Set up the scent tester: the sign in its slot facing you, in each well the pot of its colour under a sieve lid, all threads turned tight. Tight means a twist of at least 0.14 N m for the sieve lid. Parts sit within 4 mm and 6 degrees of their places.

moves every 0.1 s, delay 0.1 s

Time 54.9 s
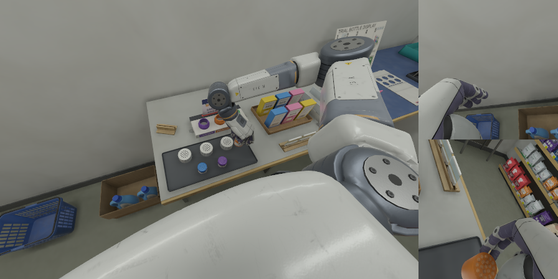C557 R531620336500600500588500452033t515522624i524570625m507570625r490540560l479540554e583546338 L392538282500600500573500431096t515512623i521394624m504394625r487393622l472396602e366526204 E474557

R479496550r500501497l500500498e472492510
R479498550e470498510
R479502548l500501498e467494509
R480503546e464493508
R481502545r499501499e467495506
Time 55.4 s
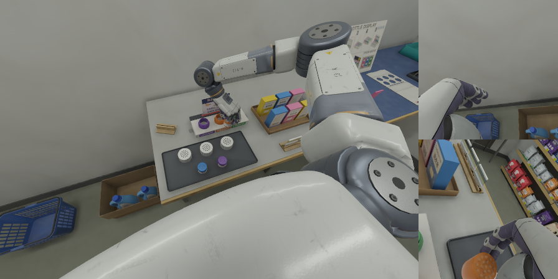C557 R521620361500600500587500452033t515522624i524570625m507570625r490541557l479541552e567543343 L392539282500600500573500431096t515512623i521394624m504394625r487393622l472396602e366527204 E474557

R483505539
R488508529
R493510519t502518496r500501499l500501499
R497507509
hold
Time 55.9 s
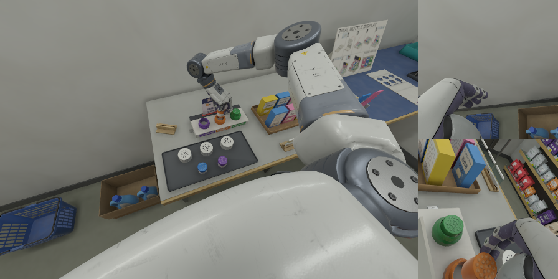C557 R516623372500600500588500452033t515522624i524570625m507569625r490542556l478542551e556545344 L392539282500600500573500431096t515512623i521394624m504394625r487393622l472396602e366527204 E474557

hold
hold
R501506500
R501512500
R501517499
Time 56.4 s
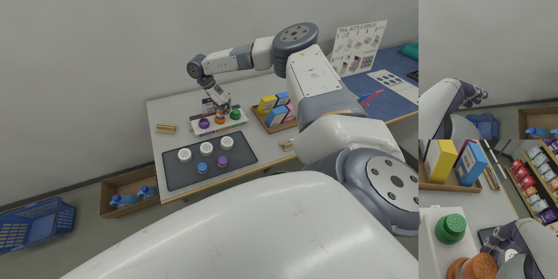C557 R516627372500600500588500452033t515522624i524570625m507569625r490542556l478542551e556547345 L392539282500600500573500431096t515512623i521394624m504394625r487393622l472396602e366527204 E474557

R500518500
R500518500
R500515500
R500509500
R500504500
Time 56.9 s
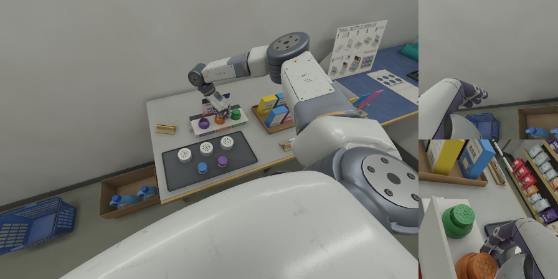C557 R517634372500600500588500452033t515522624i524570625m507569625r490542556l478542551e554551345 L392539282500600500573500431096t515512623i521394624m504394625r487393622l472396602e366527204 E474557

hold
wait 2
Rt500509498i500495499m500496499
R499500500t499500500i500499500m500499500
R499498500t500498500i500502500m500502500
R500495498t500496500i500505500m500504500
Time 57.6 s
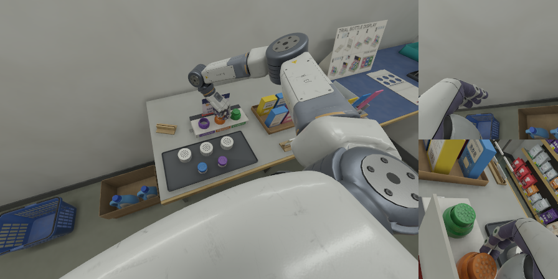C557 R516633372500600500588500452036t515520624i524571626m507570625r490542556l478542551e554551345 L392539282500600500573500431096t515512623i521394624m504394625r487393622l472396602e366527204 E474557

R501490492t501491500i500511500m500512500r500499502l500499501
R501486482t500482500i500519500m500520500r500497503l501498505
R500487468t500486500i500515500m500516500r500499506l500499504
R500490455r500499504l501498504
R501495447t500498500r500500503l500499504
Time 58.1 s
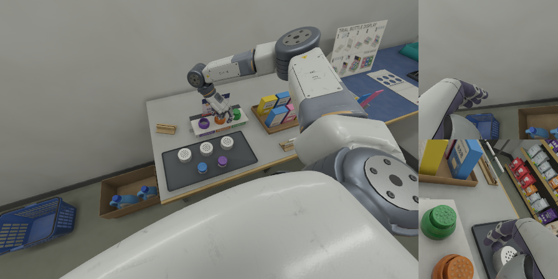C557 R516628357500600501588500452072t515503624i524590626m507590625r490540561l478539556e560547344 L392539282500600500573500431096t515512623i521394624m504394625r487393622l472396602e366527204 E474557

R501498445r500500502l501499504e512494498
R501500444r500500502
R500500443r500500502
R500501445r500500502l500500501
R501503448r500500502
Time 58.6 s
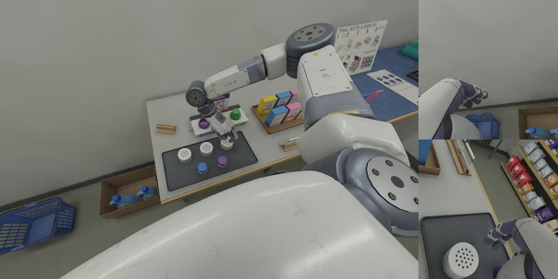C557 R516627332500600501588500452072t515503625i524590626m507590625r490540564l479539559e564546343 L392539282500600500573500431096t515512623i521394624m504394625r487393622l472396602e366527204 E474557

R501506452
R500509458
R500513471
R500516483
R500511493
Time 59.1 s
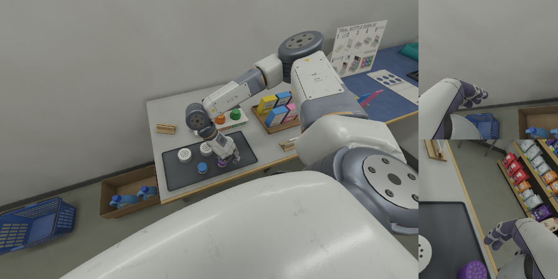C557 R516633313500600501588500452072t515503625i524590626m507590625r490540566l479539559e561551344 L392539282500600500573500431096t515512623i521394624m504394625r487393622l472396602e366527204 E474557

hold
hold
R500500500
hold
R499504500t500510500i499490500m500495500
R499511500e495502501
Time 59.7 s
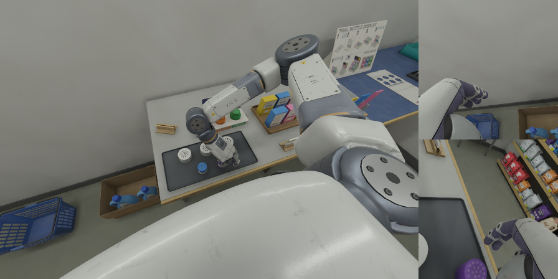C557 R516635312500600500588500452064t515508625i524585626m507588625r490540566l479539559e560552344 L392539282500600500573500431096t515512623i521394624m504394625r487393622l472396602e366527204 E474557

R498516500i500496500m500495500e494505501
R499516500i500498500m500495500
R499512500m500495500
Rt500501500i500497500m500499500
R500502500t500508499i500494499m500497499r500501498l500500498
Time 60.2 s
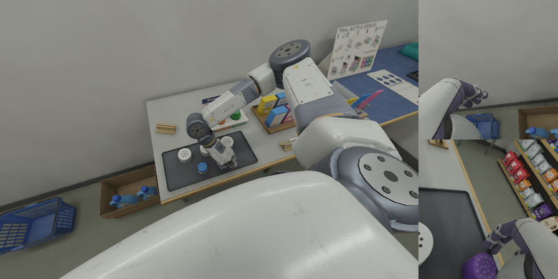C557 R515641312500600500588500452053t515513625i524581626m507582625r490540566l479539559e558555344 L392539282500600500573500431096t515512623i521394624m504394625r487393622l472396602e366527204 E474557

Rt500503500i500498500m500498500r500501500l501500500
Rt500499500i500501500r500500501
Rt500504500i500495500m500495500l500500501
Rt500511500i500488500m500488500
Ri500488500m500488500
Rt500511500i500488500m500488500
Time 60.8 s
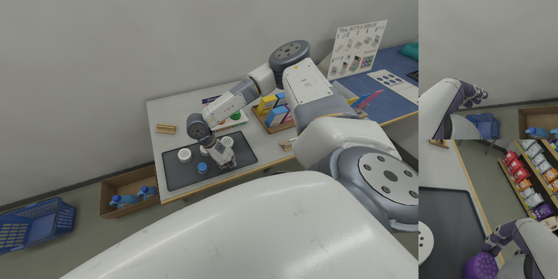C557 R516641312500600500588500452034t515522625i524571626m507571625r490540566l478539559e558555344 L392539282500600500573500431096t515512623i521394624m504394625r487393622l472396602e366527204 E474557

R500499500t500503499i500498499m500500499
R500490500t501511497i499496498m499498498r500500498l501500498
R499478501t502518495i498494497m499496497r500500497
R497466506t502519495i498491498m499493498l501501497
R495461512i499489498m500492498r500500497
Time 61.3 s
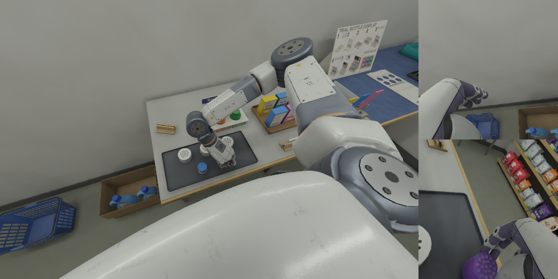C557 R515633313500600500588500452033t515523624i524571625m506571625r490540564l479539557e560550344 L392539282500600500573500431096t515512623i521394624m504394625r487393622l472396602e366527204 E474557

R490465524r500500497l501500497
R486473535r500500497l500500498
R482482544r500500497l500500498
R481491547r500500497l500500498e486493501
R479497550e481495501
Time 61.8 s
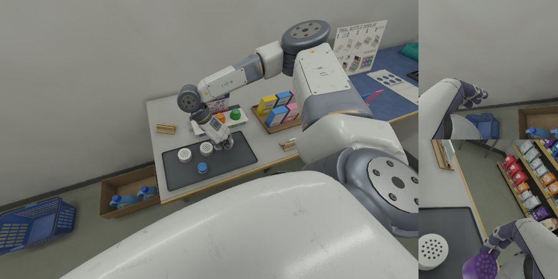C557 R509620329500600500587500452033t515523624i524571626m506571625r490540560l479540554e558543344 L392539282500600500573500431096t515512623i521394624m504394625r487393622l472396602e366527204 E474557

R479499551r500501498l500501498
R480500549
R481501547
R482504543r499501499l500501499
R484505539
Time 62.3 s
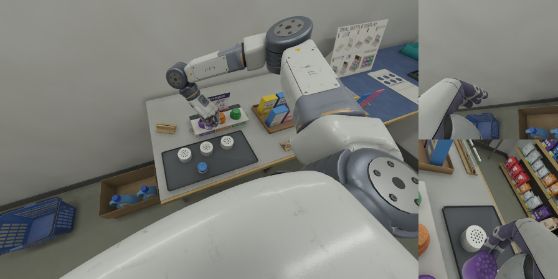C557 R498619356500600499587499451033t515523624i524571626m506571625r490541557l479541552e546544345 L392538282500600500573500431096t515512623i521394624m504394625r487393622l472396602e366526204 E474557

R488508529
R492510519r500501499
R496507509
R499503503
hold
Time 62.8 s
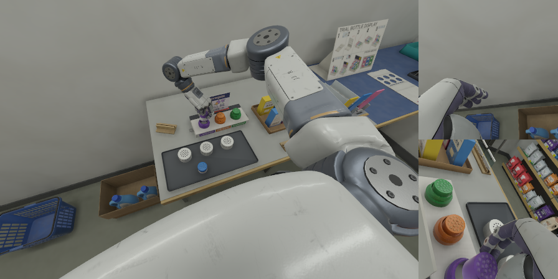C557 R495622365500600500588500452033t515523624i524571626m506571625r490542556l478541551e539547344 L392538282500600500573500431096t515512623i521394624m504394625r487393622l472396602e366526204 E474557

hold
hold
R500506500
R500512501
R500516501
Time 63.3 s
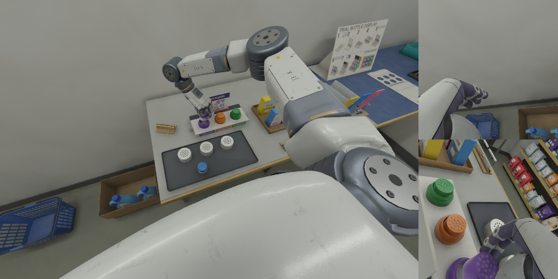C557 R495624365500600500588500452033t515523624i524571626m506571625r490542556l478541551e539549344 L392538282500600500573500431096t515512623i521394624m504394625r487393622l472396602e366526204 E474557

R500516500
R500517499
R500516500
R500510500
hold
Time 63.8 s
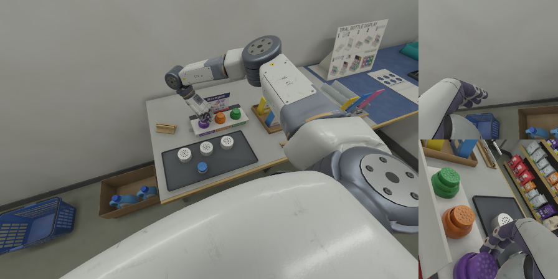C557 R495632365500600500588500452033t515523624i524571626m506571625r490542556l478541551e537553344 L392538282500600500573500431096t515512623i521394624m504394625r487393622l472396602e366526204 E474557

hold
Rt501513497i498492498m500494498r500501500
R500499500t500504499i499497499m500498499
R500497500t500499500i500501500m500501500r500499500
R499495499t500497500i501503500m500504500r500499500
R497490494500496500500t500496500i501505500m500505500
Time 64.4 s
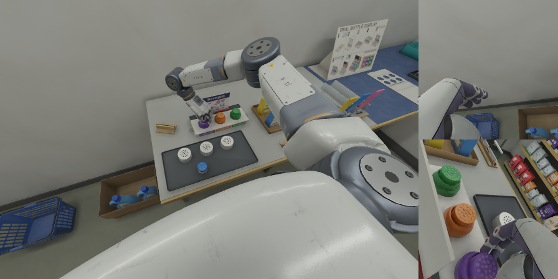C557 R495632365500600500588500452037t515521624i524572626m506572625r490542556l478541551e538552344 L392538282500600500573500431096t515512623i521394624m504394625r487393622l472396602e366526204 E474557

R493486486500492500500t500484500i500518500m500517500r500500503l500500503
R489487477500487500500t500475500i499525500m500525500r500499504l500499503
R485491471500483500500m500520500r500499507l501498506
R484495467500481500500
R484498467500481500500r500500504l500500503
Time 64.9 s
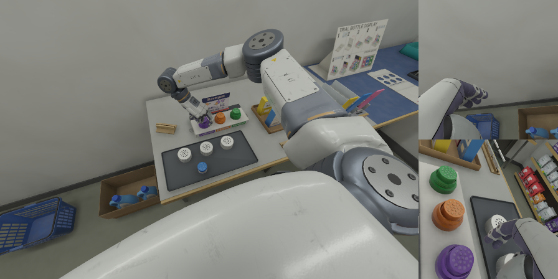C557 R490627355500600500596500471085t515497624i524597626m506597625r490540562l479540556e536548344 L392538282500600500573500431096t515512623i521394624m504394625r487393622l472396602e366526204 E474557

R484499468499481500500r500500502l500500502
R484500468499481500500r500500502
R484500467500481500500
R484501468500481500500l500500501
R484503467500481500500
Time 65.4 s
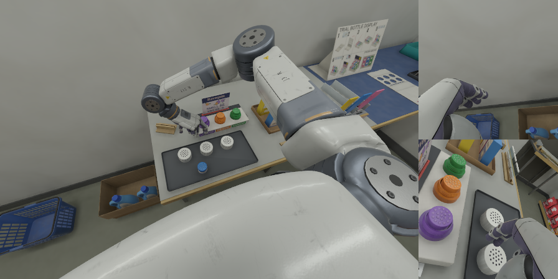C557 R480626337500600500600500508089t515495624i524598626m506598625r490540566l479539559e528546342 L392538282500600500573500431096t515512623i521394624m504394625r487393622l472396602e366526204 E474557

R484505467500481500500
R485510468499482500500
R486515472499484500500e476504491
R491519482500489500500e482507493
R495518492
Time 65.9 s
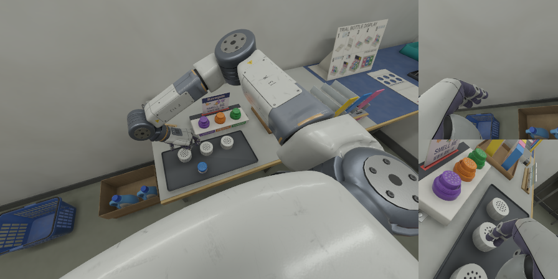C557 R473631323500600500594500535089t515495624i524598626m506598625r490541566l478539559e516548338 L392538282500600500573500431096t515512623i521394624m504394625r487393622l472396602e366526205 E474557

R499512498500498500500
R500505500
hold
hold
hold
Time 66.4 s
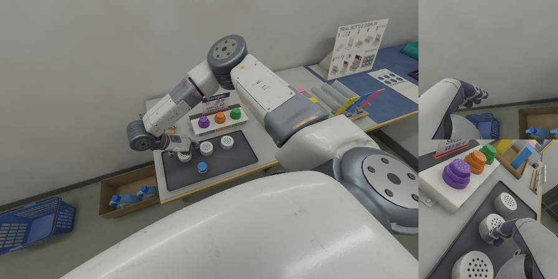C557 R473635322500600500592500538089t515495624i524598626m506598625r490541566l478539559e515550338 L392537282500600500573500431096t515512623i521394624m504394625r487393622l472396602e366526205 E474557

R500508500t500506500i500496500m500495500
R501516500
R501519499t500506500i500496500m500495500
R500516500t500504500i500496500m500496500
R500510500t500502500i500501500m500499500
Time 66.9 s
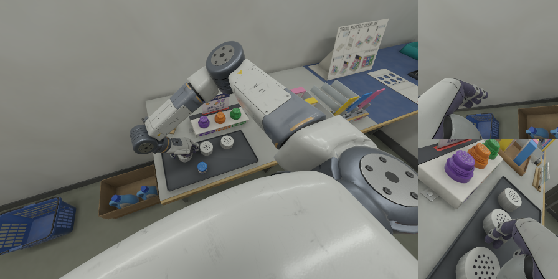C557 R473642322500600500593500538075t515502624i523592626m506592625r490541566l478539559e514554337 L392537282500600500573500431096t515512623i521394624m504394625r487393622l472396602e366526205 E474557

Rt500507500i500498500m500497500
Rt500501500i500498500m500499500
Rt500506500m500497500
Rt500498500m500500501
Rt500512500i500490500m500488500
R500501500t500512500i500489500m500488500
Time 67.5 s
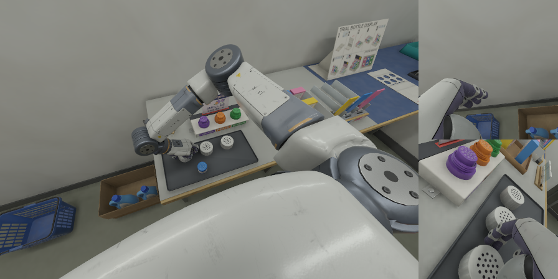C557 R473642322500600500593500538069t515506624i523591626m506589626r490541566l478539559e514554337 L392537282500600500573500431096t515512623i521394624m504394625r487393622l472396602e366526205 E474557

Ri500489500m500488500
Rt500498500i500493500m500501500
R500494500t500505500i500499500m500497499
R500483500t501513498i500497499m500495498r500500497l501500498
R501471503500499500500t502520497i499496499m500492498
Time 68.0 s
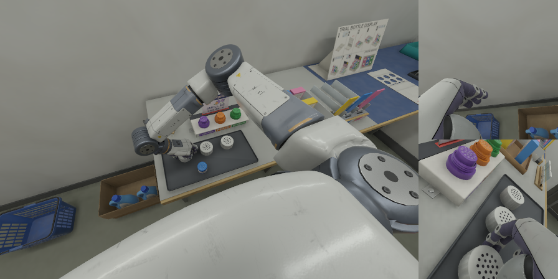C557 R473641322500600500593500538055t515511625i524581626m506581625r490541566l478539559e514553338 L392537282500600500573500431096t515512623i521394624m504394625r487393622l472396602e366526205 E474557

R504462508500496500500i499494499r500500497l501500497
R509461518500489500500i499490499m500489498r500500497
R515466530500482499500t500517498l500500498
R520477540500476499500r500500497l500500498
R522488546500472500500r500500497l500500498
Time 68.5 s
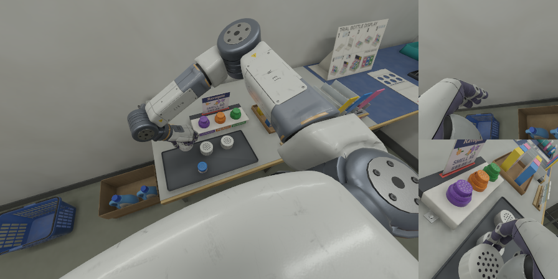C557 R479623333500600500581500558053t515513624i524581625m506581625r490540561l479540555e526539341 L392537282500600500573500431096t515512623i521394624m504394625r487393622l472396602e366526205 E474557

R524495550500470500500
R524499550500470500500i499492499r500501497l500501498
R523500547500471500500
R522501544500473500500
R518502537501477500500r499501499l500501498e544502500
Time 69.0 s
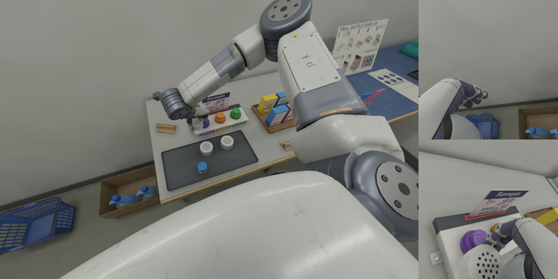C557 R490621355500600500546500589053t515513624i524581625m506580625r490541557l479541553e552532343 L392537282500600500573500431096t515512623i521394624m504394625r487393622l472396602e366526205 E474557

R513503527501483500500e534509500
R509503517500490500500e521505499
R503502507500496500500t501519497r500502499e508501499
R500500502e503502500
Re500500500
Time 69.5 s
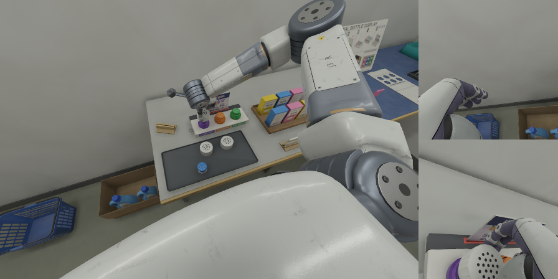C557 R495623365500600500526500597053t515513624i524581625m506580625r490543556l478541551e561535342 L392538282500600500573500431096t515512623i521394624m504394625r487393622l472396602e366526204 E474557

hold
hold
R500504499
R501508499
R501511499
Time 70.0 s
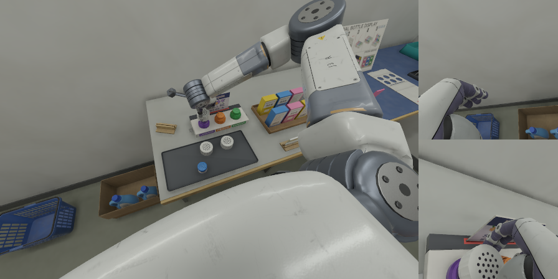C557 R495624365500600500526500597053t515513624i524581625m506580625r490543556l478541551e561535343 L392538282500600500573500431096t515512623i521394624m504394625r487393622l472396602e366526204 E474557

R500511500
R500511500
R500511500
R500511500
R500509500
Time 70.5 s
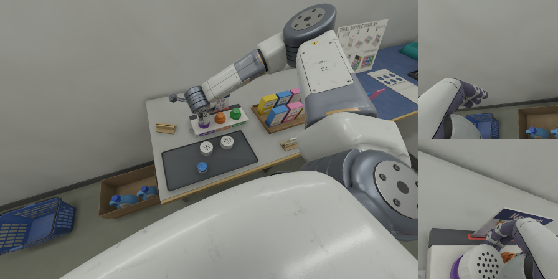C557 R495629365500600500526500597053t515513624i524581625m506580625r490543556l478541551e559539343 L392538282500600500573500431096t515512623i521394624m504394625r487393622l472396602e366526204 E474557

R500506500500504500500
R500502500500509500500
R500502500500517500500
R499502501500526500500
R500502501500537500500
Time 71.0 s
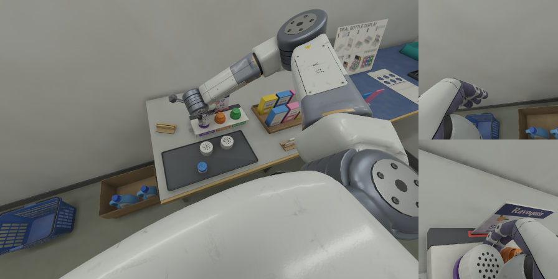C557 R495631365500600500547500588053t514513624i524581625m506580625r490543556l478541551e555541344 L392538282500600500573500431096t515512623i521394624m504394625r487393622l472396602e366526205 E474557

R500502500500545500500
R500502500500551500500
R500502500500554499500
R500502500500554499500
R500502500500555500500e481516499
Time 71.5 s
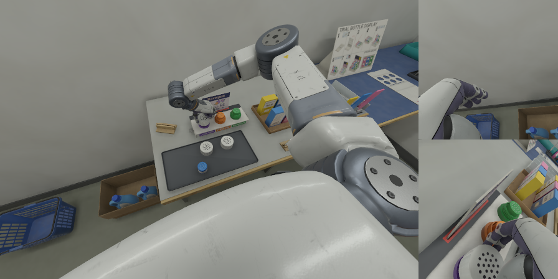C557 R495631365500600500595500531053t514513624i524581625m506580625r490543556l478541551e543550345 L392538282500600500573500431096t515512623i521394624m504394625r487393622l472396602e366526205 E474557

R501502499500554500500e484507498
R500502499499554500500
R500502500499554500500
R500502499500555500500
R500502499500554500500t502518498i499492500e512509501
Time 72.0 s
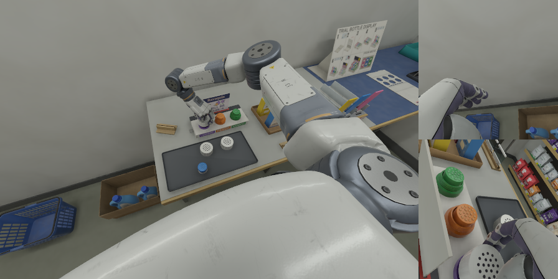C557 R495633365500600501574500433053t515513624i524581625m507580625r490543556l478541551e539557344 L392539282500600500573500431096t515512623i521394624m504394625r487393622l472396602e366527204 E474557

R501502499499555500500
R501502499499554500500
R500502499500555500500
R500502499500554500500
R500502499499555501500
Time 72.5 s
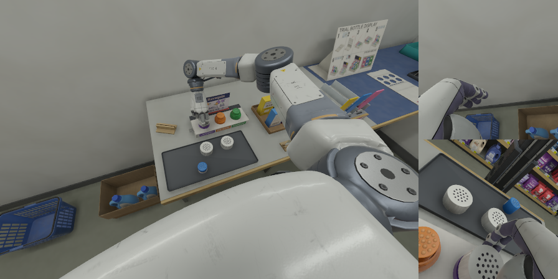C557 R495632365501600501497501400053t515512624i524580625m507579625r490543556l478541551e554558344 L392538282500600500573500431096t515512623i521394624m504394625r487393622l472396602e366526204 E474557

R500502499499554501500
R500502499500555501500i499494500m500492499
R500502499500554501500
R500502499500553501500
R500502499500548501500
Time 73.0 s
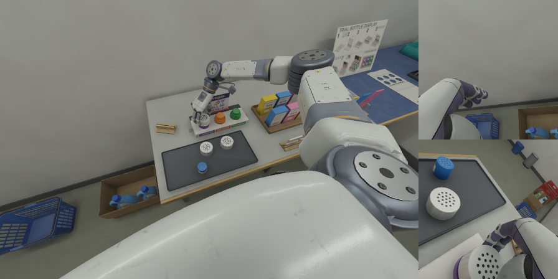C557 R495632365500600500417501445053t515512624i523580626m506580625r490543556l478541551e578557339 L392538282500600500573500431096t515512623i521394624m504394625r487393622l472396602e366526204 E474557

R499502498500540501500
R499502498499530501500t502520497
R499501498499519501500
R499502499500510500500
hold
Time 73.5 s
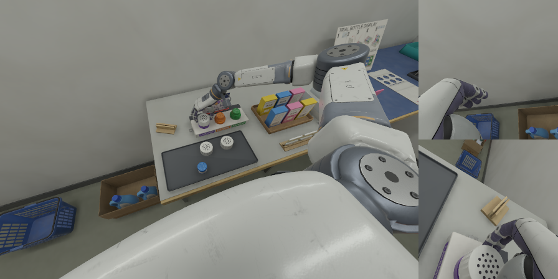C557 R495632365500600500400500498053t514512624i523580626m506580625r490543556l478541551e586552336 L392538282500600500573500431096t515512623i521394624m504394625r487393622l472396602e365526204 E474557

hold
Rt504519497
hold
R499501498500499500500t502510499i500497499m500496499
Rt499500500i500499500m500500501
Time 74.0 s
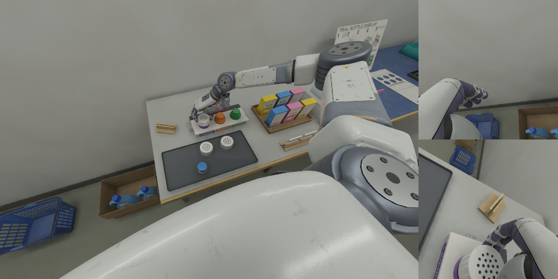C557 R495632365500600500400500498053t515512624i523580626m506580625r490543556l478541551e586551336 L392538282500600500573500431096t515512623i521394624m504394625r487393622l472396602e366526204 E474557

R499502498500497500500t499498500i500502500m500502500
R499501498500496500500t499496500i500504500m500504500
R499501499500489500500t500494500i500508500m500508499r500499502l500499501
R500500500500477500500i500506500r500498505l501498505
R500500501500465500500t501497500i500503500m500504500r500499504l500499504
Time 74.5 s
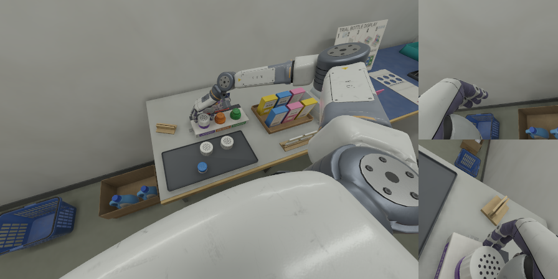C557 R495633365500600500402500481067t514505624i523588626m506587625r490542558l478540552e584554337 L392538282500600500573500431096t515512623i521394624m504394625r487393622l472396602e366526205 E474557

R500500500500455500500t501500500r500498506l500499503
R499500500500449500500r500499505l500499504
R499500500500448500500l501499504
R499499500500448500500r500500502
R500500500500447499500r500500502
